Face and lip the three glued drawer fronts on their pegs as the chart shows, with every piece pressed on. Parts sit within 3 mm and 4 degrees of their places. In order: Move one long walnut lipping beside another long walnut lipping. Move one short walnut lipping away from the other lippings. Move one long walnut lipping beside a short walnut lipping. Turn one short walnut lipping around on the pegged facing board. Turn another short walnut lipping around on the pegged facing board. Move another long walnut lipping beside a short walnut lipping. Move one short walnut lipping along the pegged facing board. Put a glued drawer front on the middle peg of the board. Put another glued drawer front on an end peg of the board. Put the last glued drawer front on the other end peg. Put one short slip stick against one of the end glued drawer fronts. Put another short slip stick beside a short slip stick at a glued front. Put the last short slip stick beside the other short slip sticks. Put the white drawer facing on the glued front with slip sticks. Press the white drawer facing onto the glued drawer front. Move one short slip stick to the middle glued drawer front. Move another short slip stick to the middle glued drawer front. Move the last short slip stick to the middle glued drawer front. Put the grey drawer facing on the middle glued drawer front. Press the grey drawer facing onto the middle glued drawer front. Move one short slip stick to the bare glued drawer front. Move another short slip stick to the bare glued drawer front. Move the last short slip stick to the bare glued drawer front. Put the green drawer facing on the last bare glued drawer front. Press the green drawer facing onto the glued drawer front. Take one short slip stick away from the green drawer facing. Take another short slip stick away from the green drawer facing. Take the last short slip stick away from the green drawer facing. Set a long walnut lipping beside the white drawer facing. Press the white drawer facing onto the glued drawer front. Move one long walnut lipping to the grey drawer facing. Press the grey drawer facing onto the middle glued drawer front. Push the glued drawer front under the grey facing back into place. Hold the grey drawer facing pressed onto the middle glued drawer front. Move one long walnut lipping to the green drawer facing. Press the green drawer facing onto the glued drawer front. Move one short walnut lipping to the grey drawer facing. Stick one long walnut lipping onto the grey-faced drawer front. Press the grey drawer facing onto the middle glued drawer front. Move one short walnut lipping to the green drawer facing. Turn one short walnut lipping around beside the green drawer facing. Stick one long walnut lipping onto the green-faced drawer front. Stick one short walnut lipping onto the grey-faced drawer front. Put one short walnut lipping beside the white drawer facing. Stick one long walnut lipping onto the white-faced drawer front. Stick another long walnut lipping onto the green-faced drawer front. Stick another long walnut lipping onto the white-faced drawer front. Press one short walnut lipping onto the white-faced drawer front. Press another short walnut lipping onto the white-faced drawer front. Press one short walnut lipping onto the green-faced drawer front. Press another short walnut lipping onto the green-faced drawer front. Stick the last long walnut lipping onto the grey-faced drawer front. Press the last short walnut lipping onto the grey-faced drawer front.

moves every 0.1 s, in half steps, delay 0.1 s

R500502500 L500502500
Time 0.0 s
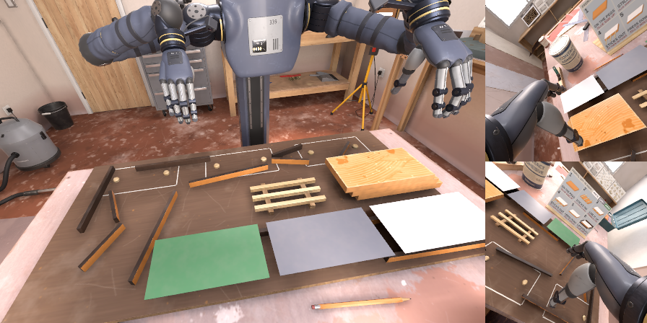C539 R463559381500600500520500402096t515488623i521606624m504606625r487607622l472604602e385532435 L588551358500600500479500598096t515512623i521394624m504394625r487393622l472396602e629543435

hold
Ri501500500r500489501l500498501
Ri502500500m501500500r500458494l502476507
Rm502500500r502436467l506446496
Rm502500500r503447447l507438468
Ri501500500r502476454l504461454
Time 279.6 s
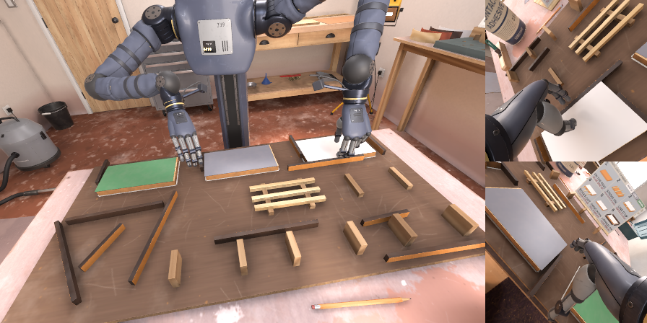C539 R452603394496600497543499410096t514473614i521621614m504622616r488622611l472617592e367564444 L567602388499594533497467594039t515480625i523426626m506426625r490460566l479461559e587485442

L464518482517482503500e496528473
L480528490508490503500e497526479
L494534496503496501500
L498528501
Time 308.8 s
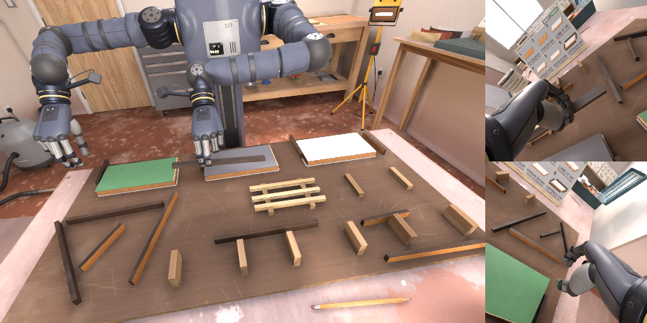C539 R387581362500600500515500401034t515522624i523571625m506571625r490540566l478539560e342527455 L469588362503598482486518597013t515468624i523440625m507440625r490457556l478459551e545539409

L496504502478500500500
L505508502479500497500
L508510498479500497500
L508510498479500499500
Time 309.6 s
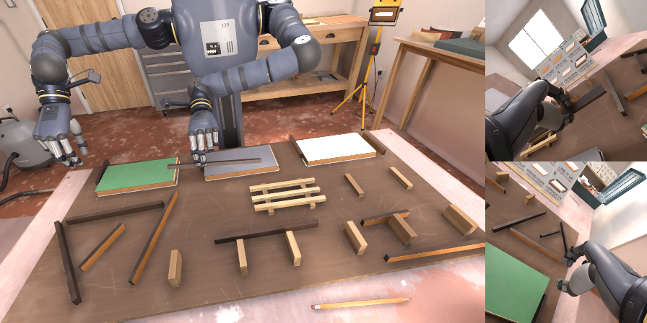C539 R387580363500600500515500401034t515522624i523571625m506571625r490540566l478539560e342529453 L467589362507586450488551585013t515468624i523440625m507440625r490457556l478459551e542542409

L502508499479500497500
L502508499479500497500i499514495
L503508501479500497500e471528505
L503508501481500498500e478538509
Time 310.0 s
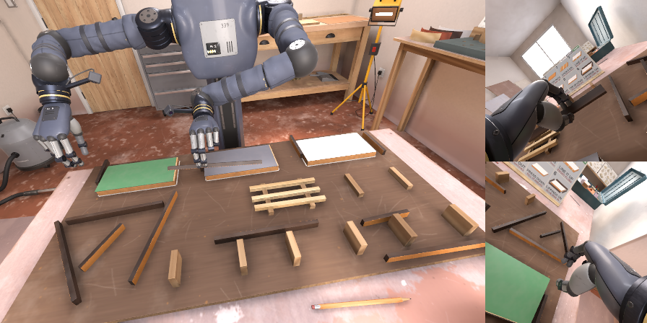C539 R387580363500600500515500401034t515522624i523571625m506571625r490540566l478539560e343529453 L467590362509577436490564576013t515468624i525440625m507440625r490457556l478459551e540546410

L504508500484498499500e477528507
L502506499490500498500e478518504
L502506499495500498500
Le483510502
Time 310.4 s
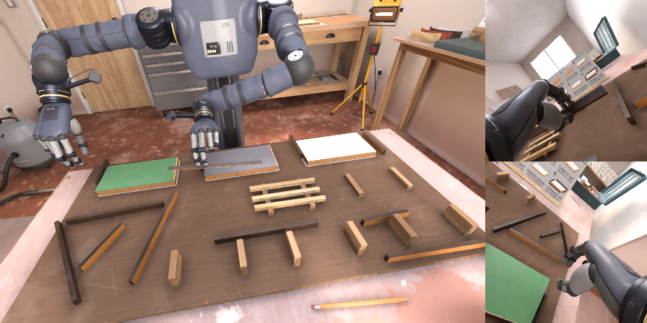C539 R388580363500600500515500401034t515522624i523571625m506571625r490540566l478539560e343529453 L467591362510571431490570571013t515468624i525441625m507440625r490457556l478459551e540551411

L501502497
hold
hold
hold
hold
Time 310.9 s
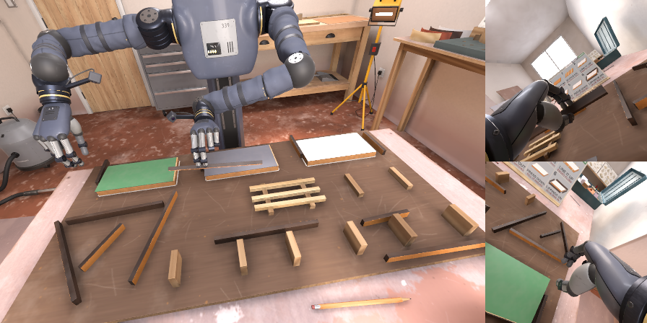C539 R388580363500600500515500401034t515522624i523571625m506571625r490540566l478539560e342529453 L467590362510571430490571570013t515468624i525441625m507440625r490457556l478459551e540552412

hold
hold
L503504496
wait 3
R527500491505502502500
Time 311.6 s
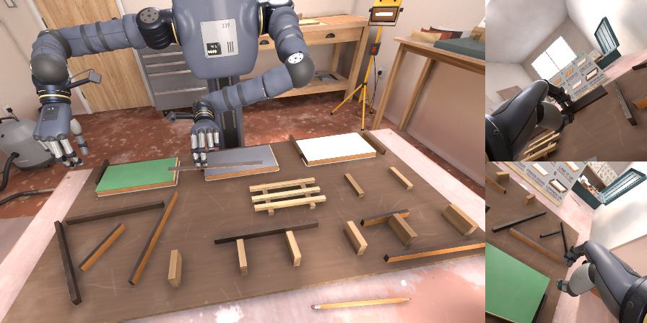C539 R387580363500600500515500401034t515522624i523571625m506571625r490540566l478539560e342529453 L467591362510571430490571570013t515468624i525441625m507440625r490457556l478459551e540552412

R554494483512502501500
R578490473517502503500 L504504498
R596488469521502506500e538532415
R607488468523502507500 Lt505471488
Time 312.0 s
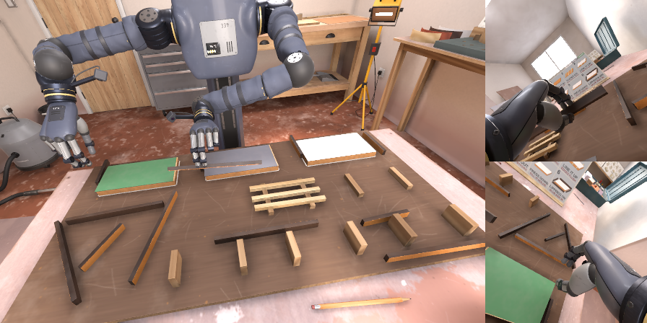C539 R399579360499600509513509401034t515522624i523571625m506571625r490540566l478539560e350537436 L467590362511571430490571570013t515468624i525441625m507440625r490457556l478459551e540552412

R609490469525502506500
R610494471524504504500
R608496474524504504500
R606500480524502504500
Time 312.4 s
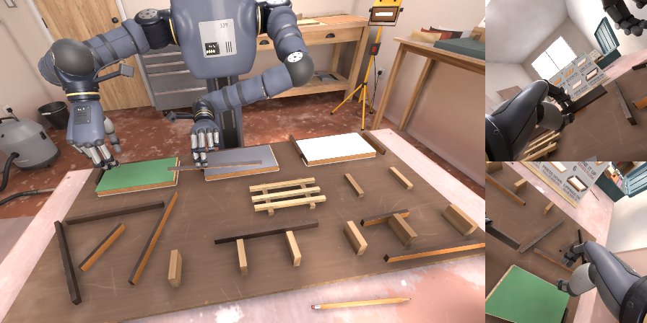C539 R422576355496596527510527404034t515522624i523571625m506571625r490540566l478539560e369542413 L468591362510571430490571570013t516468624i525440625m507440625r490457556l478459551e541552412

R603502483524502504500
R597504488524502504500
R591504491523502502500
R590502492522502500500e601484451
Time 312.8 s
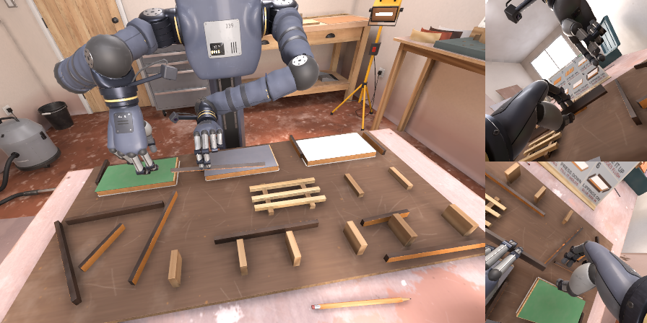C539 R444576351493590543508544410034t515522624i523571625m506571625r490540566l478539560e383542403 L469591361510571430489570570013t516468624i525440625m507440625r490457556l478459551e539552412

R598502490525502501500
R607504488524502504500
R611512490524502504500
R603522501523502502500e613480485
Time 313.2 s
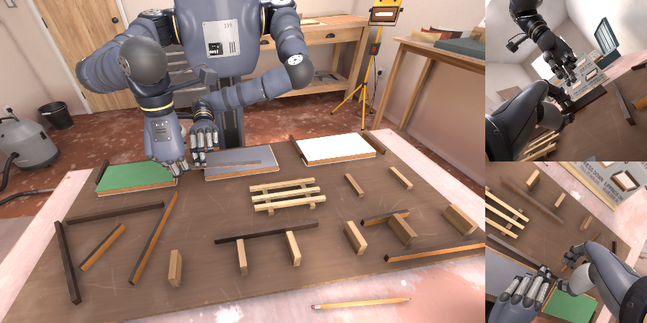C539 R464576350493580559506560420034t515522624i523571625m506571625r490540566l478539560e407539394 L467591362511571430490571570013t516468624i525440625m507440625r490457556l478459551e538552412

R587530513521502501500e596482496
R555536513512502501500e566494499
R529538510507502501500
R512528503
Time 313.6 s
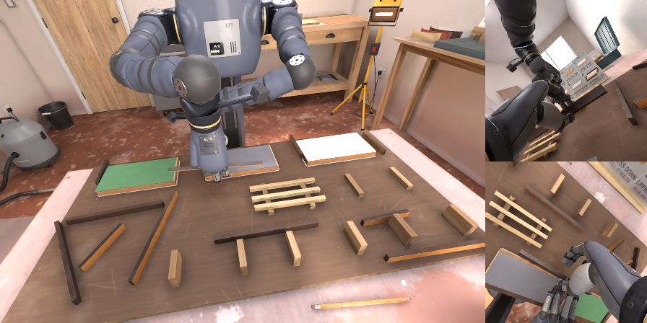C539 R482581352493570571504571430034t515522624i523571625m506571625r490540566l478539560e429537392 L468591362510571430490571570013t516468624i525440625m507440625r490457556l478459551e538552412

R504514500
hold
hold
hold
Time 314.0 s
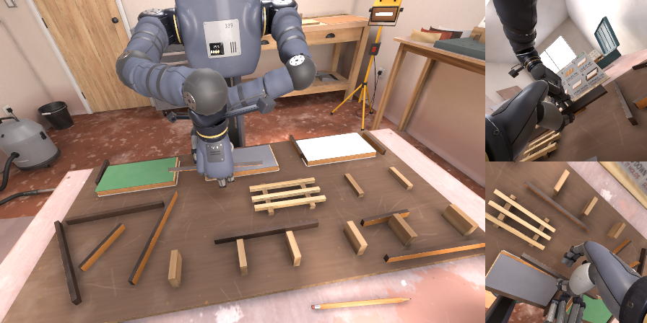C539 R484585353493569572503572431034t515522624i523571625m506571625r490540566l478539560e430538392 L468591362510571430490571570013t516468624i525440625m507440625r490457556l478459551e538552412

hold
R500512509
R501520520498498501500
R499524525499498503500
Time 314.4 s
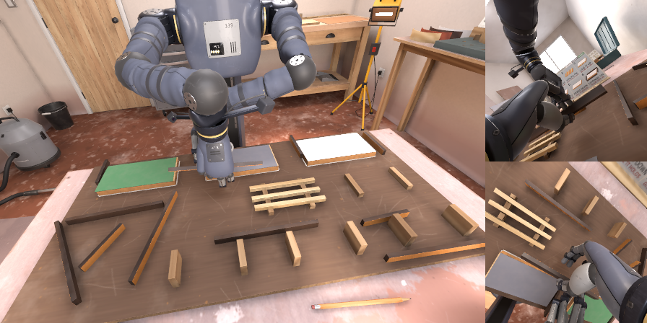C539 R484586354493569572503572431034t515522624i523571625m506571625r490540566l478539560e429539392 L468591362510571430490571570013t516468624i525440625m507440625r490457556l478459551e538552412

R501524524499498503500
R500524522499498503500
R501522520
R500514513500498500500
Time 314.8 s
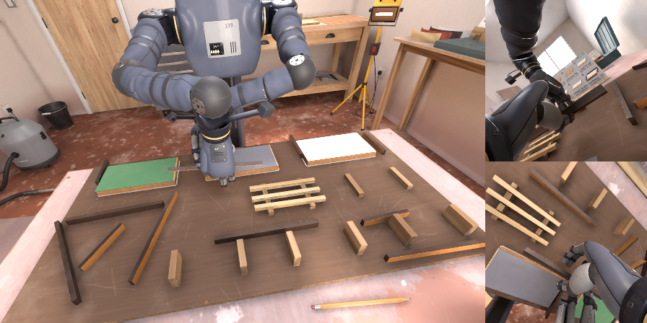C539 R484591360490570571503571430034t515522624i523571625m506571625r490540566l478539560e425544393 L468591362510571430490571570013t516468624i525440625m507440625r490457556l478459551e538552412

R500508504
R500504500
hold
hold
Rt500506500i500495500m500495500
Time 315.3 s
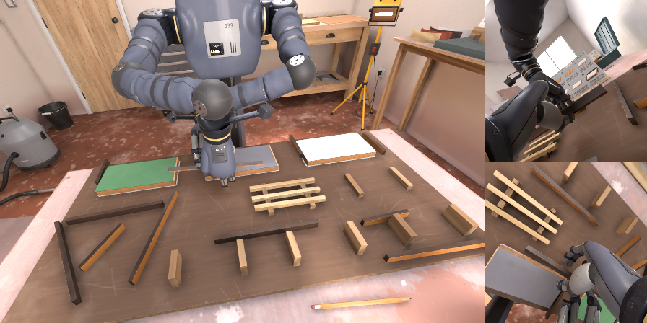C539 R484592360490570571504571430034t515522624i523571625m506571625r490540566l478539560e424545393 L468591362510571430490571570013t516468624i525440625m507440625r490457556l478459551e538552412

hold
Rm500495500
Rt500505500i500495500m500495500
Rt500504500i500495500m500495500
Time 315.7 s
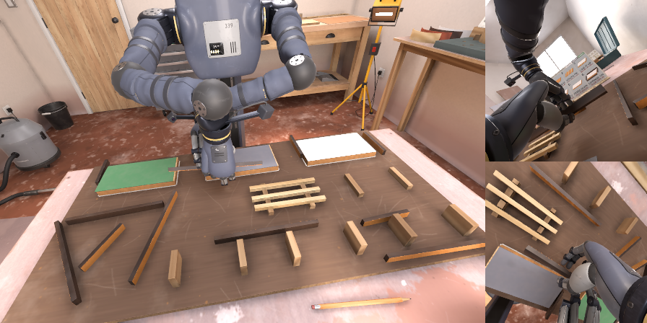C539 R484592360490570571504571430024t515528624i523567625m506566625r490540566l478539560e424545393 L468591362510571430490571570013t516468624i525440625m507440625r490457556l478459551e538552412

Rt500504500i500495500m500495500
Rt500504500i500495500m500495500
Rt500504500i500495500m500495500
Rt500505500i500495500m500495500
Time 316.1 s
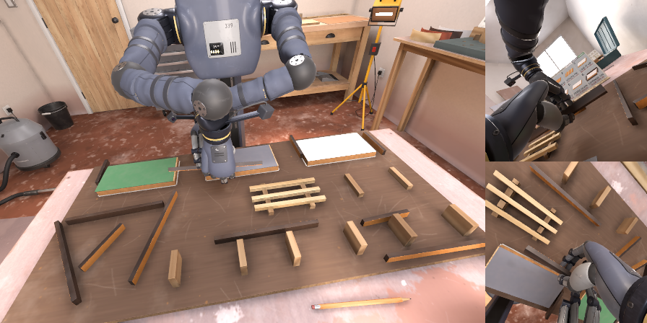C539 R484592360490570571504571430013t515533625i523560625m506560625r490540566l478539560e424545393 L468591362510571430490571570013t516468624i525440625m507440625r490457556l478459551e538552412

Rt500502499i500499499m500499499
Rt500508497i500496498m500496498r500500499l501500499
Rt501516494i499493497m500493496r500500497l501500497
Rt502519493i498491497m499490496
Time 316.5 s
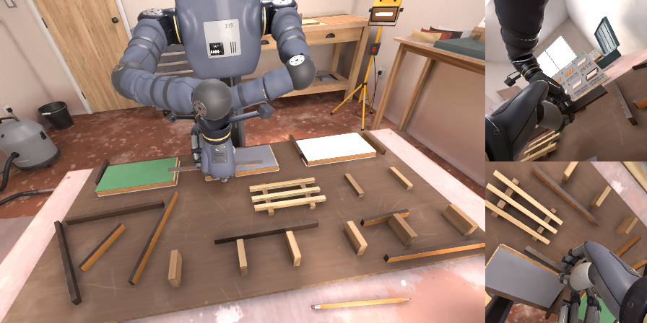C539 R484592360490570571504571430006t515536624i524557625m506558625r490540565l479539559e424545393 L468591362510571430490571570013t516468624i525440625m507440625r490457556l478459551e538552412

Rt502519493i498491497r500500497
Rr500500497l501500497
Rm500491495
Rr500500497
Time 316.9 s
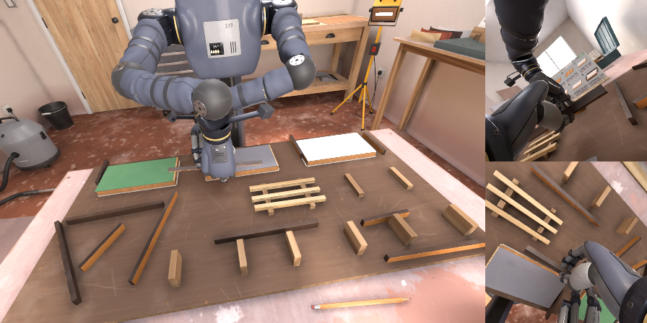C539 R484592360490570571504571430005t515537624i523557625m505557625r490540562l479539556e424545393 L468591362510571430490571570013t516468624i525440625m507440625r490457556l478459551e538552412

Rr500500497l500500498
hold
hold
Rr500501498l500501498 Lt501485496i498507498m499507497
Lt499500500i500501500m500501500
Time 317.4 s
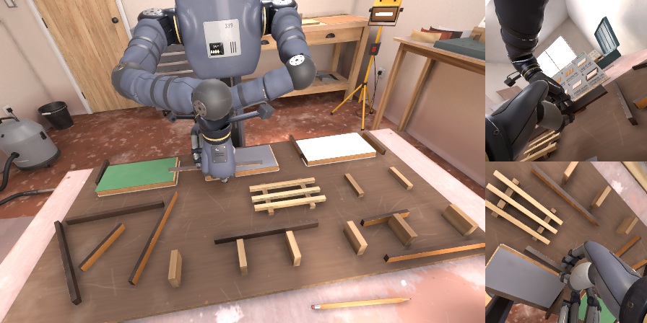C539 R484592360490570571504571430005t515537624i523557625m506557625r490540559l479539553e424545393 L468591362510571430490571570013t516468624i525440625m507440625r490457556l478459551e538552412

Lt500501500i500499500m500499500
Rr499501499l500501499 Lt500502500i500497500m500497500
Lt500503500i500496500m500496500
Lt500507500i500492500m500491500r500501502l500501502
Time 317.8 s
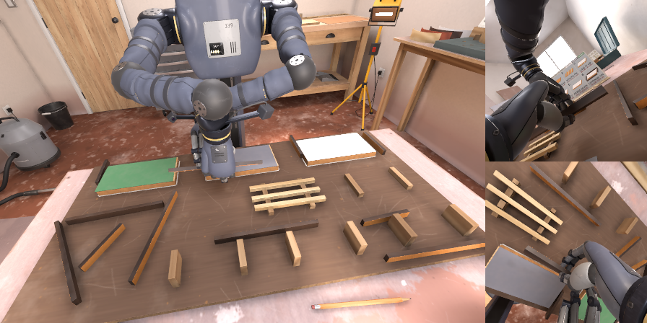C539 R484592360490570571504571430005t515537624i523557625m506557625r490541557l479540551e424545393 L468591362510571430490571570017t515471625i525439625m507438626r490457556l478459551e538552412

Rr500502499l500501500 Lt500510500i500489500m500489500r500503503l500501504
Lt500507500i499491500r500502506l500501503
Lr500501504l501501505
Lr500500503
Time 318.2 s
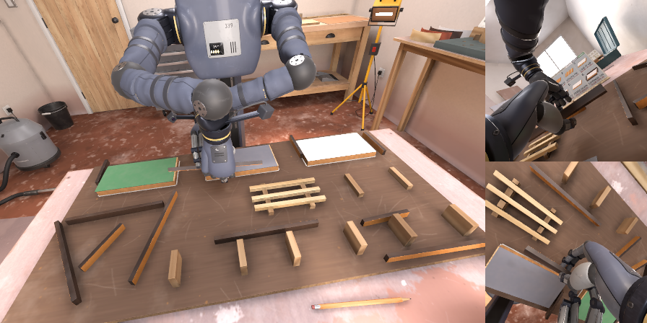C539 R484592360490570571504571430005t515537624i523557625m506557625r490543556l478542551e424545393 L468591362510571430490571570037t515479625i525428625m507427626r490460559l478460554e538552412

Lr500500502l501501504
Lr500500502l500500502
Lr500500502
Lr500500502l500500501
L499494507r500500502
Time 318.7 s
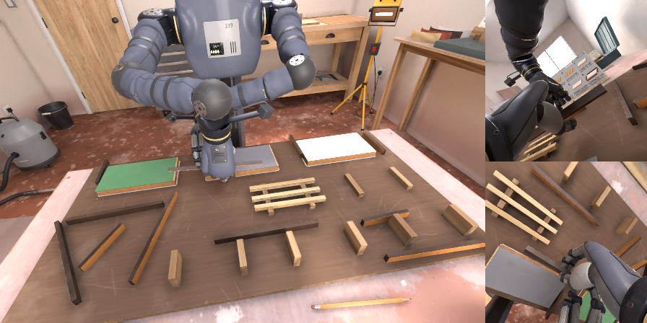C539 R484592360490570571504571430005t515537624i523557625m506557625r490543556l478542551e424545393 L468591362510571430490571570039t515480625i524426626m507426626r490460564l479461559e538552412

L497480521
L496468533
L494464538e503504501
L501466538504500500500e511508504
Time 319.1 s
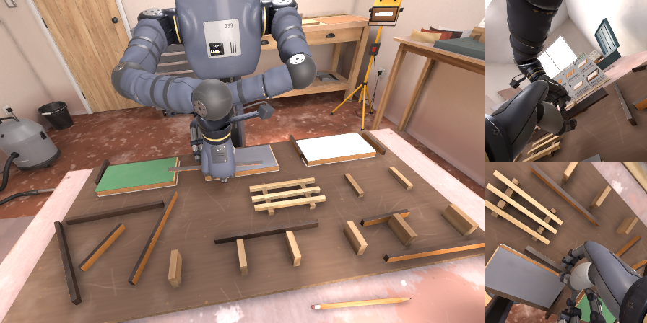C539 R484592360490570571504572430005t515537624i523557625m506557625r490543556l478542551e424545393 L467587366510571430490571570039t515480625i524426626m507426626r490460566l479461560e538551411

L512472534510500502500
L528476526518500505500
L546484522529500504500
L556486519536500505500e563486505
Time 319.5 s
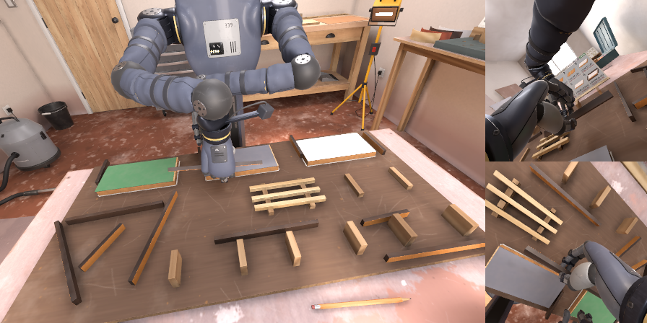C539 R483592360490570571504571430005t515537624i523557625m506557625r490543556l478542551e424545393 L469580374509576436489565575039t515480625i524426626m507426626r490460566l479461560e542552412

L558488518538500504500e564476504
L561490519538500504500e566476508
L565490519538500506500e570484517
L576494519536500505500e582490527
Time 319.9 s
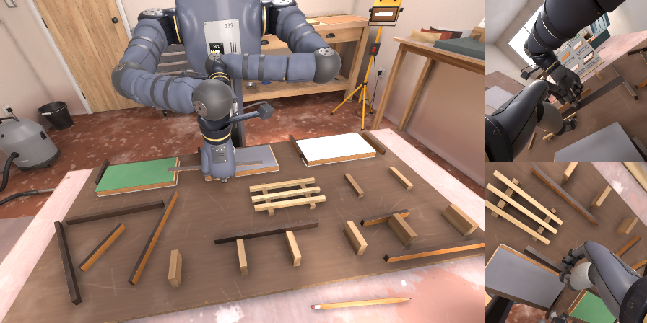C539 R484592360490570571504571430005t515537624i523557625m506557625r490543556l478542551e424545393 L482577379506591459487542590039t515480625i524426626m507426626r490460566l479461560e556549414

L596502518531500505500e593490541
L607510515526500503500e607492555
L611514513519498502500e608490566
L610518511514498502500e601488575
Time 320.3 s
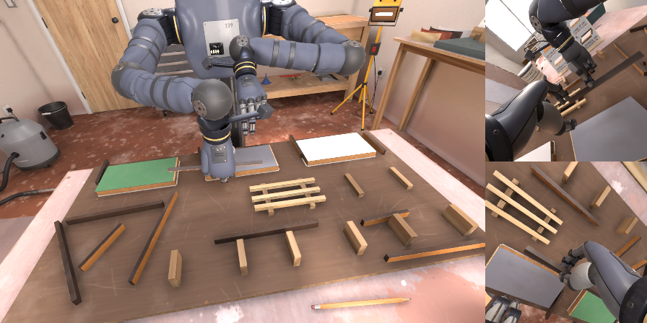C539 R484592360490570571504571430005t515537624i523557625m506557625r490543556l478542551e424545393 L501577384502598481486519597039t515480625i524426626m507426626r490460566l479461560e577547423

L609520509512500501500e598486586
L610520507510500502500e586490594
L610520507510500502500e577488598
L609520509510500502500
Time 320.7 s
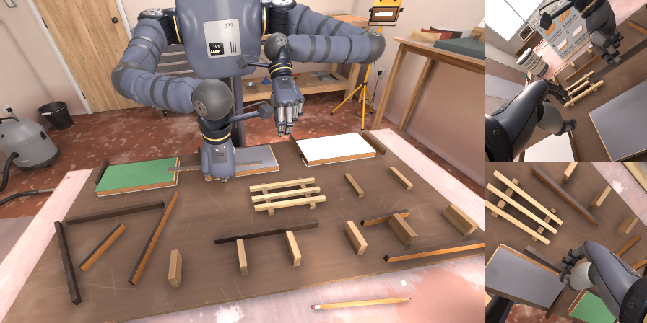C539 R484592360490570571504571430005t515537624i523557625m506557625r490543556l478542551e424545393 L525581386501600490486510598039t515480625i524426626m507426626r490460566l479461560e598545441

L606518508510500502500
L595516507510500502500
L576514505507500501500
L548510503504498500500
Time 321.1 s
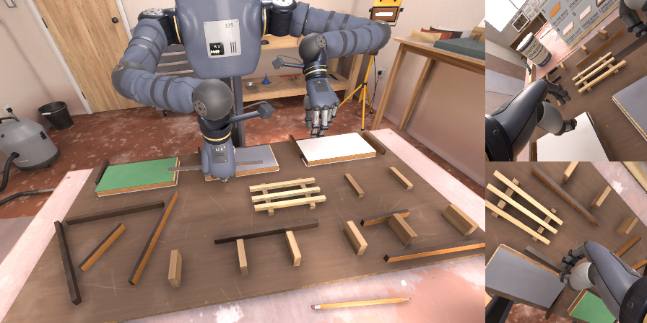C539 R484592360490570571504571430005t515537624i523557625m506557625r490543556l478542551e424545393 L548585388500600498486502599039t515480625i524426626m507426626r490460566l479461560e610541462

L521504501
hold
hold
hold
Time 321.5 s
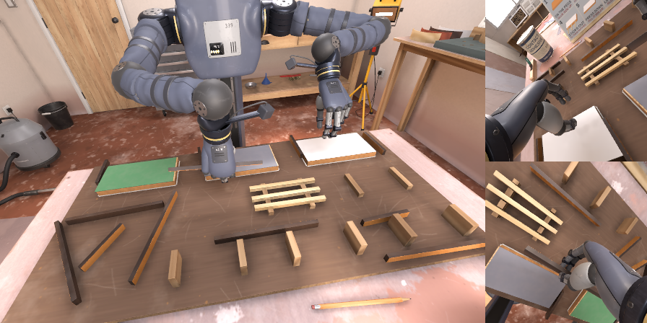C539 R484592360490570571504571430005t515537624i523557625m506557625r490543556l478542551e424545393 L554585389499600500485500599039t515480625i524426626m507426626r490460566l479461560e612539467

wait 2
L498502501
hold
L498502501
hold
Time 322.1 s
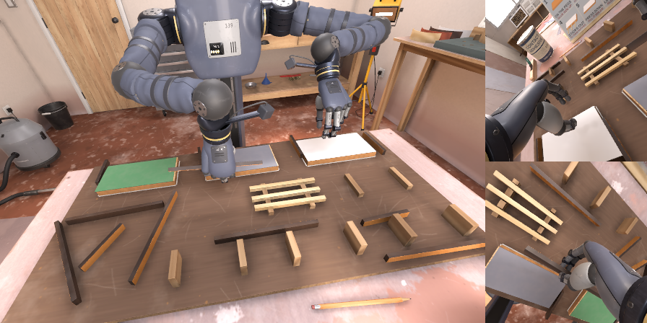C539 R484592360490570571504571430005t515537624i523557625m506557625r490543556l478542551e424545393 L554585389500600500485500599039t515480625i524426626m507426626r490460566l479461560e612539467

hold
R502506504493500499500
R502510508484498499500
R503514512475498499500
R504516513469498495500
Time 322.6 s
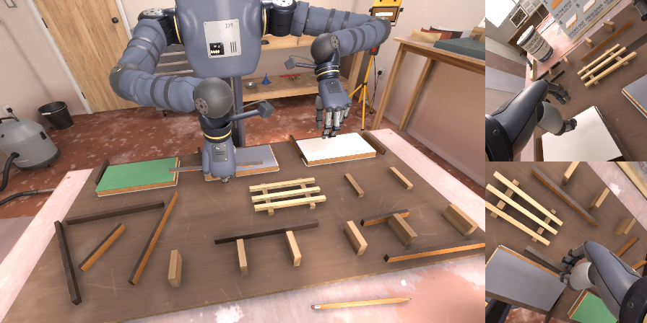C539 R484593361489575565505565425005t515537624i523557625m506557625r490543556l478542551e420546394 L554585389500600500485500599039t515480625i524426626m507426626r490460566l479461560e612539467

R505520515466498494500
R503522514466498494500
R505522515466498494500
R505522515466498494500e466508508
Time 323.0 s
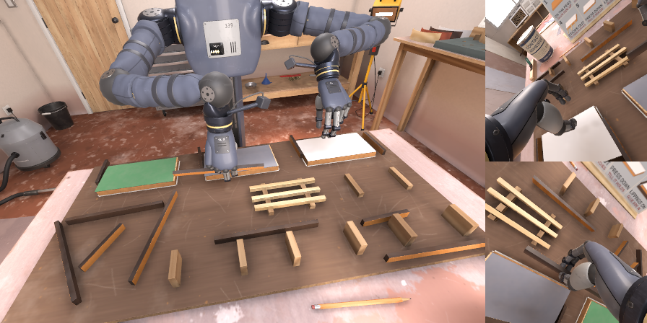C539 R485597363492588546508547412005t515537624i523557625m506557625r490543556l478542551e413549395 L554585389500600500485500599039t515480625i524426626m507426626r490460566l479461560e612539467

R503522516466498494500e469508509
R503524516466496494500e471512510
R503526516468496493500
R504524513468496493500
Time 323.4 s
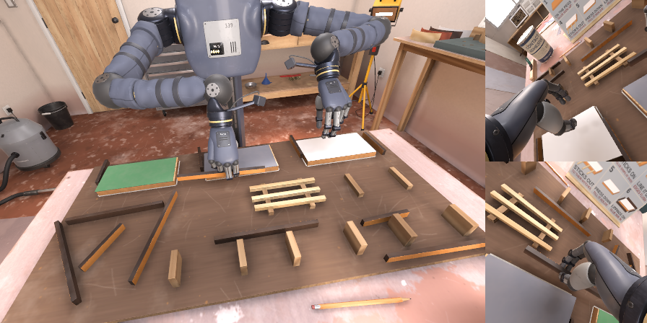C539 R486603366496598518512519402005t515537624i523557625m506557625r490543556l478542551e405553398 L554585389500600500485500599039t515480625i524426626m507426626r490460566l479461560e612539467

R503526512474496493500
R503528510482498495500
R501530506490500498500
R502530504495500498500
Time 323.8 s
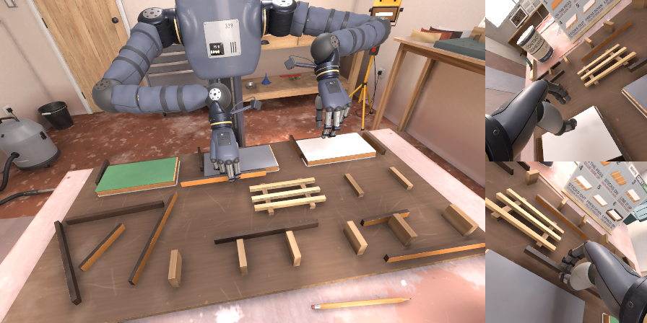C539 R487608368500600501514501401005t515537624i523557625m506557625r490543556l478542551e402558400 L554585389500600500485500599039t515480625i524426626m507426626r490460566l479461560e612539467

R500522500
hold
Rt503518493i499491497m499491497
hold
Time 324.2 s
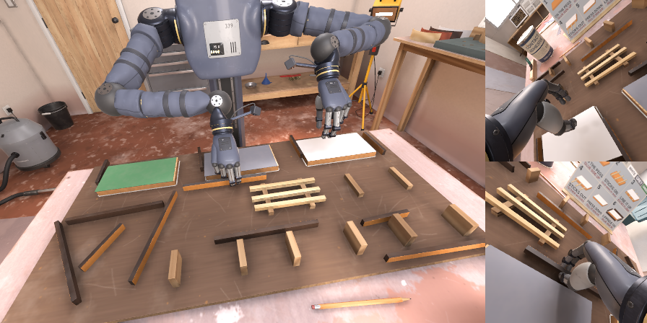C539 R487611368501600500514500401005t515537624i523557625m506557625r490543556l478542551e402559401 L554585389500600500485500599039t515480625i524426626m507426626r490460566l479461560e612539467

hold
Rt501509497i499495498m500496498
Rt499500500i499500500m501500499
Rt500499500i499502500m500502499
